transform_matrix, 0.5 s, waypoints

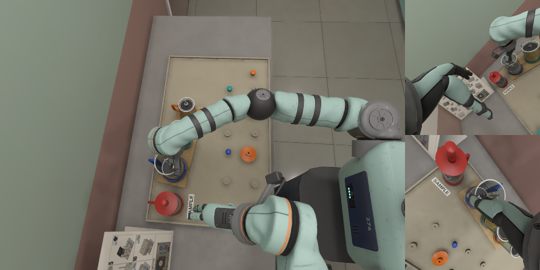R 564 -127 1069, -68 0 -73, 73 -1 -68, 42, tips 57 73 73, 29 123 78, 7 133 80. L 466 34 1311, 0 0 -100, -100 0 0, 81, tips 13 10 103, 18 -89 104, 3 -90 105. Base. Camera 462 37 1854, 8 -31 -95, -100 -7 -7
right matrix: 0.006 0.733 -0.680 0.564 1.000 -0.006 0.003 -0.127 -0.001 -0.680 -0.733 1.069; gripper: 0.042; thumb: 0.057 0.073 0.073; index: 0.029 0.123 0.078; middle: 0.007 0.133 0.080
left matrix: 0.001 -1.000 -0.002 0.466 -1.000 -0.001 0.001 0.034 -0.001 0.002 -1.000 1.311; gripper: 0.081; thumb: 0.013 0.010 0.103; index: 0.018 -0.089 0.104; middle: 0.003 -0.090 0.105
base: 0.000 0.000 0.000

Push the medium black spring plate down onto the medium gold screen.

right matrix: 0.014 0.731 -0.682 0.565 1.000 -0.012 0.009 -0.129 -0.001 -0.682 -0.731 1.146; middle: 0.005 0.132 0.082
left matrix: 0.001 -1.000 -0.003 0.466 -1.000 -0.001 0.001 0.035 -0.001 0.003 -1.000 1.310
